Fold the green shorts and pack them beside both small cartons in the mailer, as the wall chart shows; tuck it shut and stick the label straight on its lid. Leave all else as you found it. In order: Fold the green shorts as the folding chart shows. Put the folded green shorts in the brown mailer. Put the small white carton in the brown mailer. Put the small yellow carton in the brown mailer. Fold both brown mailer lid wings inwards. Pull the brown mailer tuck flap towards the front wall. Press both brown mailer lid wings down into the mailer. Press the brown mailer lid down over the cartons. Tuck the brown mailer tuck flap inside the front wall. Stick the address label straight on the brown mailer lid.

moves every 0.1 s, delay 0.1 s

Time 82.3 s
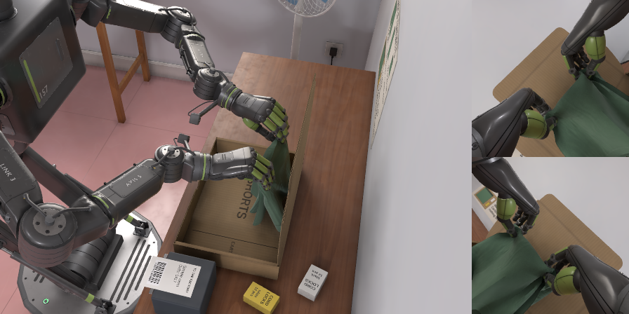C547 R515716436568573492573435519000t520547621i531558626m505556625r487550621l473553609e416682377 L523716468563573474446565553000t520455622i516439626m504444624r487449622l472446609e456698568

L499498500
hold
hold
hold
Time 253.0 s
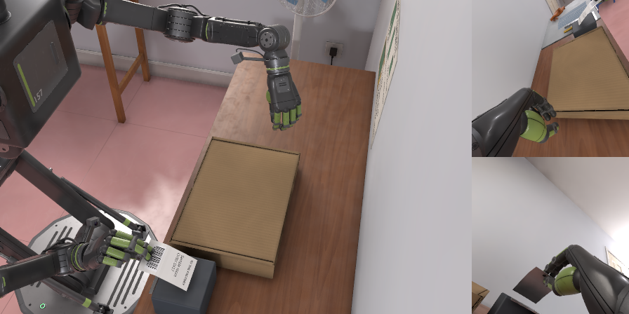C547 R452728395596512475511401497000t515541624i524552626m506551626r490543556l478542551e368699360 L525728497499600505473495596010t516466624i521441626m504441626r487440622l472438609e459691557

R513494515500500503500
R517494523501499504500
R520494530501499504500
R523495535501500504500
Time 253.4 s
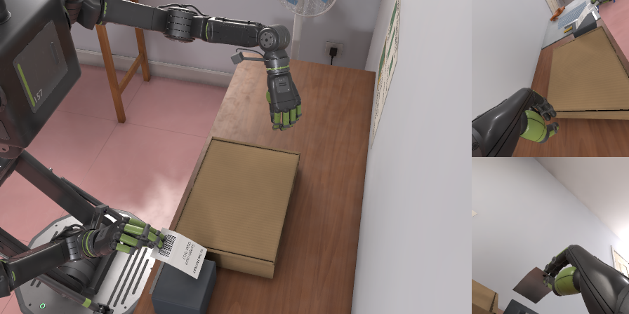C547 R458726403595517476517402496000t515541624i524552626m506551626r490543556l478542551e371701361 L525728497499600505473495596010t516466624i521441626m504441626r487440622l472438609e459691557

R525496538501500504500e527518518
R525496539501500504500e529517520
R523496537501500504500
R521497534501500503500
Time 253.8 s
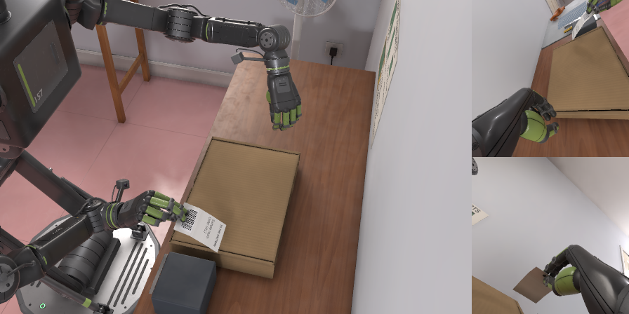C547 R469725420594524476523403494000t515541624i524552626m506551626r490543556l478542551e382708369 L525728497499600505473495596010t516466624i521441626m504441626r487440622l472438609e459691557

R519498530501500503500
R517499527
R515500524500499502500e519507518
R515500523500499502500e518505518
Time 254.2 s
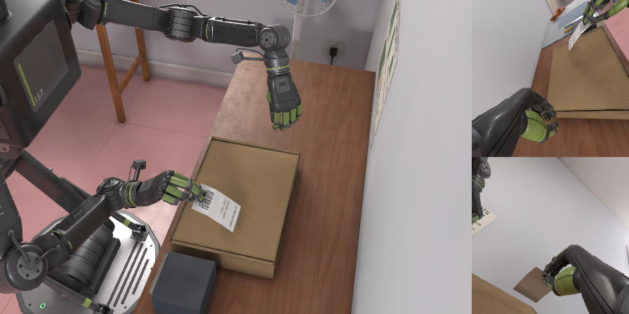C547 R478725433593527476527404493000t515541624i524552626m506551626r490543556l478542551e391715379 L525728497499600505473495596010t516466624i521441626m504441626r487440622l472438609e459691558

R514501521501500502500e515506519
R512502520501500502500e514506518
R511502519
R510502517500500501500
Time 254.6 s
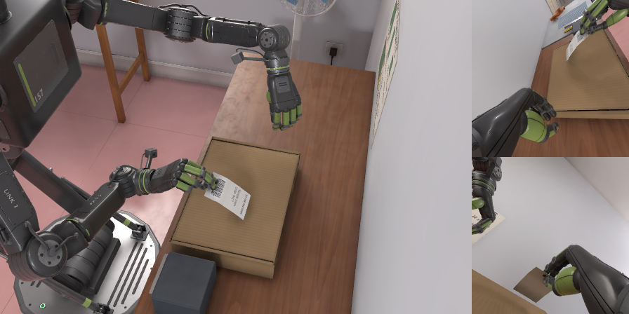C547 R485726443592530476530405492000t515541624i524552626m506551626r490543556l478542551e400718389 L525729497499600505473495596010t516466624i521441626m504441626r487440622l472438609e459691558

R509502515
R508502514500500501500
R506501512
R505501510501499501500
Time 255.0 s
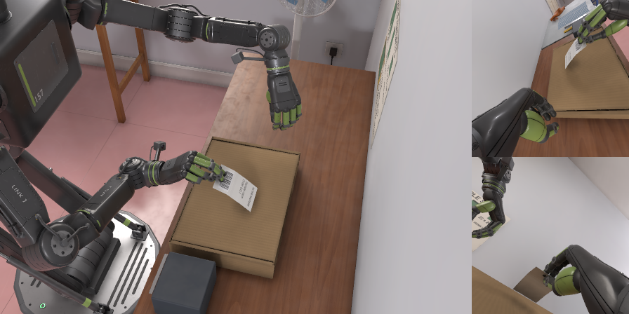C547 R489727449592532476531405492000t515541624i524552626m506551626r490543556l478542551e402720394 L525728497499600505473495596010t516466624i521441626m504441626r487440622l472438609e459691558

R505502508
R504501507
R501500504
hold
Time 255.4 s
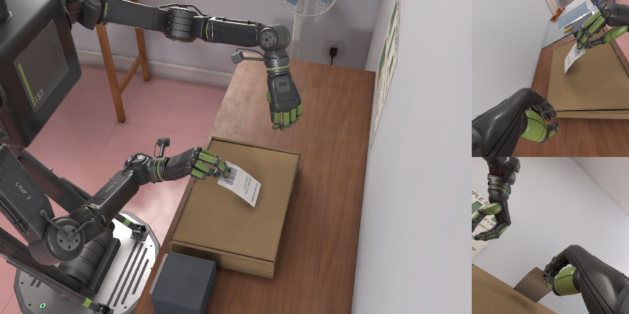C547 R491728453592533477532405492000t515541624i524552626m506551626r490543556l478542551e404721399 L525728497499600505473495596010t516466624i521441626m504441626r487440622l472438609e459691558

hold
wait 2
R499499498
hold
R499499498
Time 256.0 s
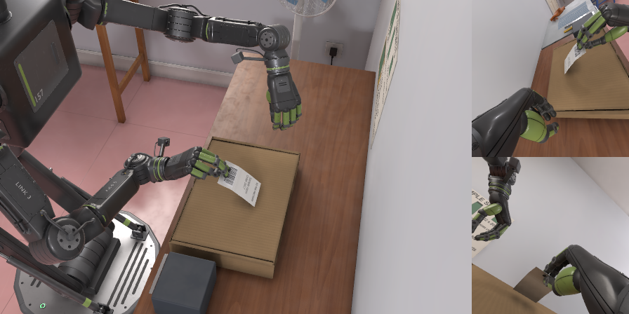C547 R491728453592533477532405492000t515541624i524552626m506551626r490543556l478542551e404721398 L525728497499600505473495596010t516466624i521441626m504441626r487440622l472438609e459691558

hold
hold
hold
R500499500 L497499493
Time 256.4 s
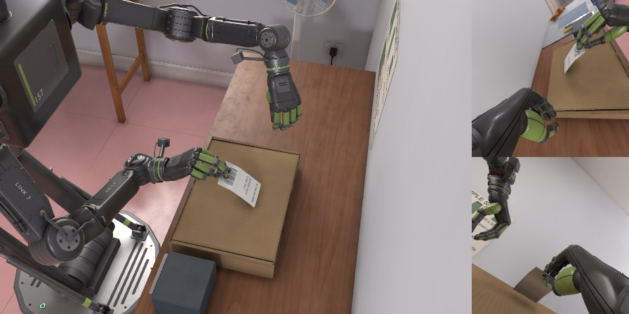C547 R491728452592533477532405492000t515541624i524552626m506551626r490543556l478542551e404721398 L525728497499600505473495596010t516466624i521441626m504441626r487440622l472438609e459691558

R501500499 L495499485
R502500499i498493497m500494497 L493499480
R502500499 L492499477
R502500499 L491499474
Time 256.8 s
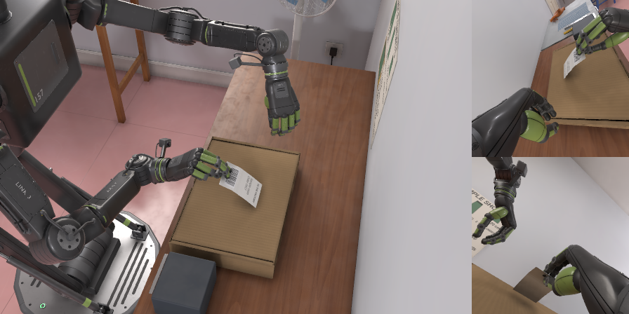C547 R492729452592533477532405492000t515541624i523551625m506551626r490543556l478542551e404720399 L523729489499600505473495596010t516466624i521441626m504441626r487440622l472438609e460692554

R502501498 L490499471
R501502498 L490500470
R500503499 L489500469e503499484
R499504500 L489501469
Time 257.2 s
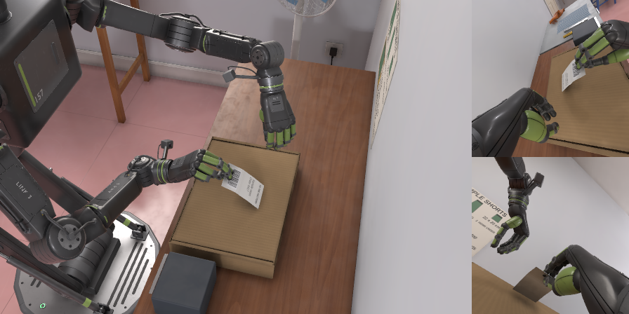C547 R493730452592533477532405492000t515541624i523551625m506551626r490543556l478542551e405720399 L519729476499600505473495596010t516466624i521441626m504441626r487440622l472438609e461693547

R498505500 L489501469
R497506500 L490502471
R496506501 L491501473
R496506501e501501502 L491502476
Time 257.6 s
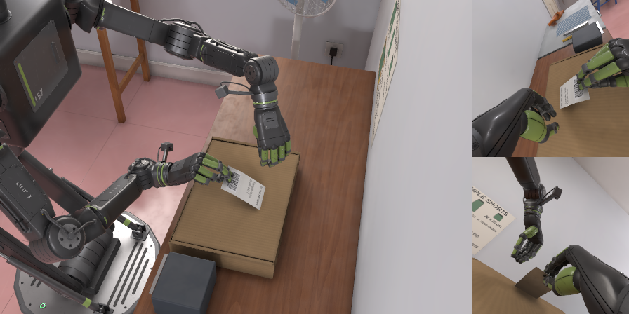C547 R493732452592533477532405492000t515541624i523551625m506551626r490543556l478542551e404721400 L515730465499600505473495596010t516466624i521441626m504441626r487440622l472438609e462693541

R496506501e502500502 L491503479
R497505501 L492504481
R497504501 L493505483
R496504501 L493506486
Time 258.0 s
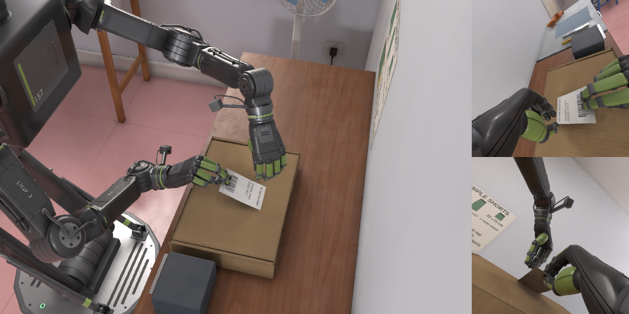C547 R491736452592533477531405492000t515541624i523551625m506551626r490543556l478542551e404722401 L512732454499600505473495596010t516466624i521441626m504441626r487440622l472438609e461694533

R496504501 L494506488
R497503500 L495506491
R497502500 L496506493
R497502501 L497505494
